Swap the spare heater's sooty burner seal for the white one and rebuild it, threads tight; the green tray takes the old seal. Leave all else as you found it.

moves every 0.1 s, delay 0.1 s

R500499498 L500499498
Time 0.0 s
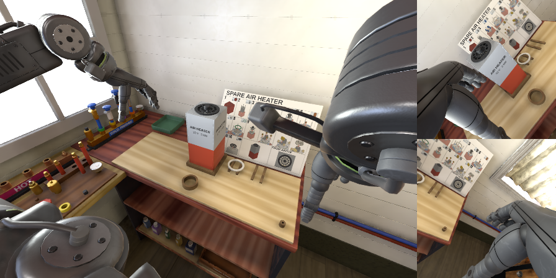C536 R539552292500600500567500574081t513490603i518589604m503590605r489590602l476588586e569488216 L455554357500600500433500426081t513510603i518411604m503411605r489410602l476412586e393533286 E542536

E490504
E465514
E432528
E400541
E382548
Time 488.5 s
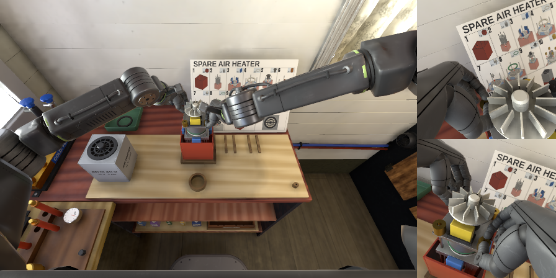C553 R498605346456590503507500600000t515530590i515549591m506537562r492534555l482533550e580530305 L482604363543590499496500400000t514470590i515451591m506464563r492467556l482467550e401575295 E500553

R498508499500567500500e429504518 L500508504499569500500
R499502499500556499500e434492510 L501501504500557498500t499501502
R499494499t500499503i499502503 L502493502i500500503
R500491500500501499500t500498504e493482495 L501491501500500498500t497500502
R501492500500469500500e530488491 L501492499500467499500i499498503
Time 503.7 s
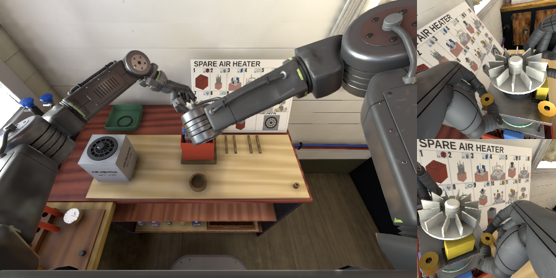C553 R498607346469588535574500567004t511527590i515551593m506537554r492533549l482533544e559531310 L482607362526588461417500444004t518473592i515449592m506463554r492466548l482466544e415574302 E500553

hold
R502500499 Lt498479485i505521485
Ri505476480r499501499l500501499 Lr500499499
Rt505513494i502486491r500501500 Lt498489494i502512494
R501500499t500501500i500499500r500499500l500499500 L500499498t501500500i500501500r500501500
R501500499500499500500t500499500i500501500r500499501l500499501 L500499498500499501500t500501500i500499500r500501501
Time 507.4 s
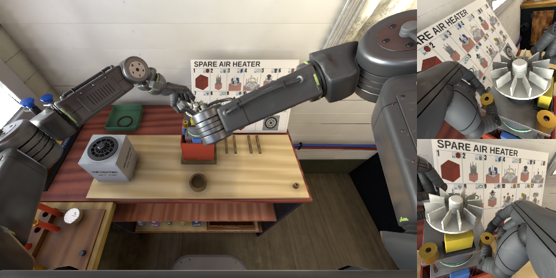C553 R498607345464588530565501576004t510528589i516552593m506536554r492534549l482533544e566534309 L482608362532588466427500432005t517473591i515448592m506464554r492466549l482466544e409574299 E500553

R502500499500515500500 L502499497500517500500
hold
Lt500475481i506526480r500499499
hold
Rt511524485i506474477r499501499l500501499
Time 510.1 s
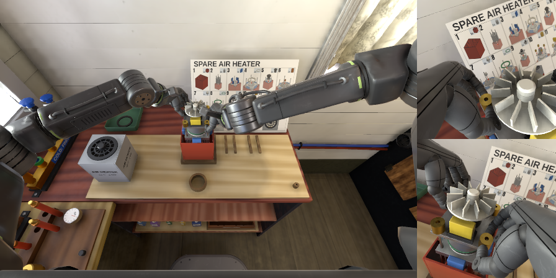C553 R498607346453588504509500600007t514525591i515553592m505536562r492534555l482533550e582534305 L482607362546589493487499401007t515475591i515447592m505463562r492466555l482467550e400572294 E500553

R501500499500501500500t501503498i501494497m500501499l500500499 Lt501491495i502511494m500500499r500500499l500500499
R501500498500503500500t502515492i503485490m500500498r500500498l500500498 L501500499500503500500t502480488i504519486m500500497r500500498l500500498
R500500497500509500500t503525484i505479481m501500497l501500498 L501499499500510500500t504473483i506524481
R501499497500516500500t504526482i506477479r500500497l501500498e488502505 L501499499500518500500m500500497r500500497l501500498
R501500497500523500500t505528481i507474478m500500497l501501498 L501499499500526500500t503473482i506525481m500500497l501499498
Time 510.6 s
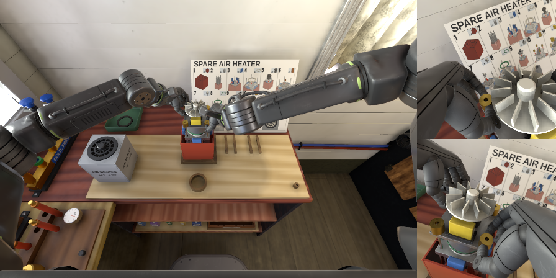C553 R498607346454588505512500599005t514526590i515551592m505536561r492534554l482533549e581534305 L483607362546588492483500401006t515474590i515448591m505463560r492466553l482467548e400571294 E500553

R501500498500528500500t505527482m500500497r500500498 L501499499500531500500t502474481r500500498
R501500498500531500500r500500498l500500498e473503510 L502499499500533500500m500500497r500500498l500500498
R502500498500531500500i507473476m500500497r500500498l500500498 L502499499500534500500i506526480r500500498l500500498
R502501498500531500500e466501509 L503499498500534499500
R502501498500530499500t509524484i506474476m500500497r500500498l500500498e462495507 L503499497500534499500t498474479i506525481m500500498r500499498l500500498
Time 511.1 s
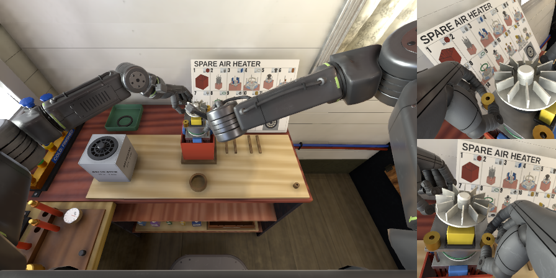C553 R498607346458588521546501589004t510528589i515552594m505536557r492534551l482533546e573535308 L482607362539589475446499416005t520473592i515448591m505463556r492467550l482467545e404571297 E500553

R503501497501528499500e461488504 L503499497500531500500
R503501497501525499500t511522486i505474477m500501498r500501498l500501498e461484501 L503499497500527500500t497476480i506524483m500499498l500499499
R504500497501517500500 L502499496500519500500
R504500497500510500500t513521488 Lt495478481i505523484r499499499
Ri505475477r499501499l500501499 Li505523485l500499499
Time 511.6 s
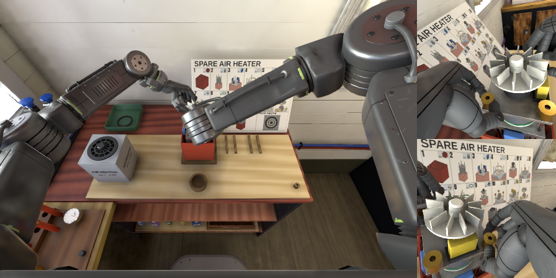C553 R498607345469588535574500567002t507529588i517552594m505537553r492534548l482534543e559531309 L483607362527588462418501443004t521472592i515448591m505463553r492466548l482466543e414572302 E500553

Rt513521489i505476478m500501500 Lt495479482
L501499497r500499499
Ri505477479r500501499 Li505522486
hold
R504501498t507511495i502487491 L500500498t497488493i502512495
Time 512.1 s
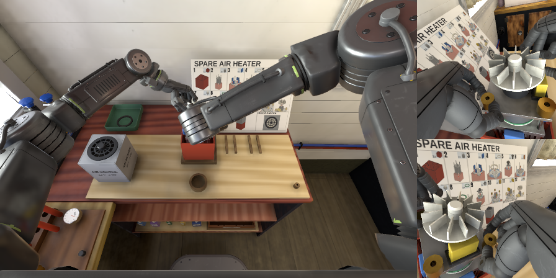C553 R498607345470588535576500565004t509528589i516551593m505538553r491536547l482535542e558530309 L483607361526588461416501446004t521472592i515449591m505462553r492464547l482465543e415572302 E500553

R503501499t498501499i501500500r500499500 L499500499t500499500i500501500
R503501499500500500500t499500499i501501500 L499500499499499501500t500501500i500499500
R503501498500498500500t499499499i500502500 L500500499499497501500t501502500i500498500
R502500498500492500500t499498500i500502500 L501499498499490501500t500502499i500498499
R502499499500482500500t499497500i500503500e517495497 L500499498500480501500t501503499i500498499
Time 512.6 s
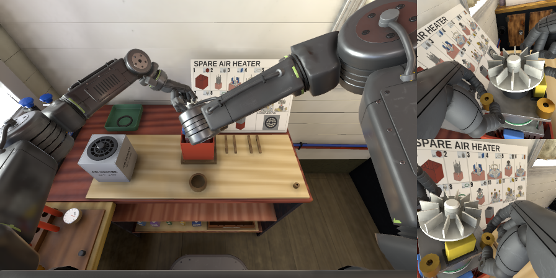C553 R498607346469588535575500566006t508527588i516553594m505538553r492535547l482535542e557530309 L482607362526588461417500445007t521474592i515447591m505462553r492464547l482465543e415572303 E500553

R502499500500470500500t502493502i500506499m500499503r500500503l500498502 L499500498500467501500t497506499i499495500m500501503r500500502l500501503
R501499500500460500500t504495501i499504498m500498506r500499503l500498504e551509494 L499500498500455501500t495504500i499497501m500501506r500501503l500501502
R501499500500455501500t505498501i499502498m500498506r500499506e559519492 L500499497500450500500m500502506r500502506l501502505
R502499500500455501500t504501501m500500506l501498503 L502498496501451499500t496499500m500500505r500501504l500501502
R503499500501464501500i499499500l501500504 L502498496501461498500m500500504r500500502
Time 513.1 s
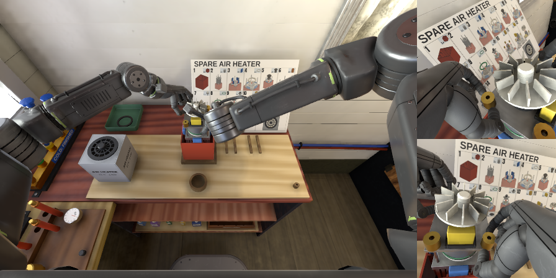C553 R498608346457589517539501592013t512521590i515558592m505536559r492534551l482533546e571532308 L482608363540589478455498411013t517479591i514443591m505464559r492466551l482466546e404571297 E500553

R503499499501478501500r500500502 L502497497501475498500t498499499r500500502l500500501
R501499499m500500501r500500502 L500498499
R500499499500496500500t501500500m500500501l500500501
Lr500500502l500500501
Ll500500501
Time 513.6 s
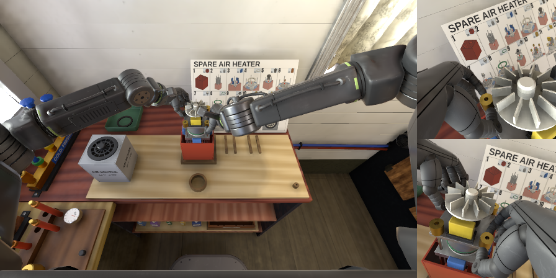C553 R498608346454588506514500599012t514522591i514557592m505537562r492534555l482533550e581534305 L482608363546588491482500402012t514478590i514443592m505464562r492466554l482467548e400570294 E500553

Ll500500501
Ll500500501
hold
Rt500505500i501495500 Lt500495500i501505500l501500501
L501499499
R501500499500501500500i501494500 L501499499500501500500i500505500
Rt500501500i500494500 Lt500503500i500505500
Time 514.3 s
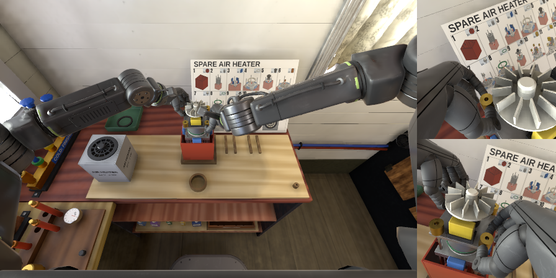C553 R498608346454589506514500599007t514525591i515553592m505537562r492533555l482533550e581534305 L482608362546588491482500402007t514475591i515447592m505464562r492466555l482467550e400570294 E500553

Rt501503498i501494497 L501499499t500503500i500501500
R500500499500501500500t502513492i503486490m500500498r500501498l500500498 L501499499500501500500t501492496i502509495m500500499r500500499l500500499
R500499498500505500500t503523485i505479482m500500497r500500497 L501499498500506500500t502480490i504517488m500500498r500500497l500500498
R501499498500512500500t503525484i505478482l501500498 L501499498501513500500t504474484i506522482m500500497
R501499497500519500500t504526483i506476481m500500497r500500498l501501498e485503506 L501499499501521500500l500500498
